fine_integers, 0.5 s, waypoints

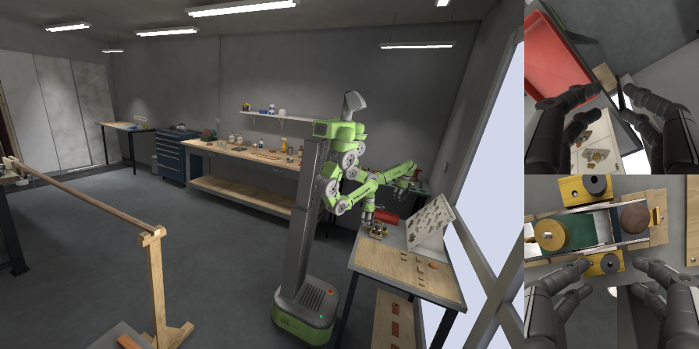R 275 93 47, 14 2 -99, -15 -99 -4, 50, tips 18 -33 147, 18 33 147, -18 33 147, -18 -33 147. L 441 475 135, 0 0 -100, 54 84 0, 26, tips 18 21 146, 18 -21 147, -18 -21 147, -18 21 147. Base. Camera 278 -1432 766, -44 84 -32, 87 49 8
27465,9324,4657,-30994,2371,-2146,5036,1822,-3331,14656,1842,3306,14694,-1843,3254,14675,-1842,-3318,14677,44114,47550,13490,-8921,-30100,70,2561,1842,2100,14630,1842,-2061,14665,-1842,-2061,14665,-1842,2058,14667,0,0,0

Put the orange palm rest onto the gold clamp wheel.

27923,8811,7890,-30964,2282,-2137,5043,1815,-3377,14641,1842,3292,14701,-1842,3266,14682,-1842,-3244,14718,44105,47525,13509,-8787,-30135,58,2554,1842,2113,14631,1842,-2057,14697,-1842,-2057,14697,-1842,2054,14699,32,5,6
